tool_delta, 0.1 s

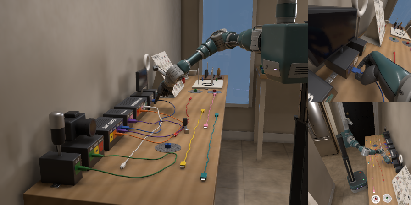R 5 398 1791, -47 88 8, 7 -5 100, 4, tips 15 34 123, 17 61 125, 6 45 62, -10 43 56, -22 42 51. Base. Camera 454, 0 23 97, 100 2 0

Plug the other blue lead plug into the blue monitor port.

R502499501500500500496t507533484i506466482m500500500r500500500l500500499
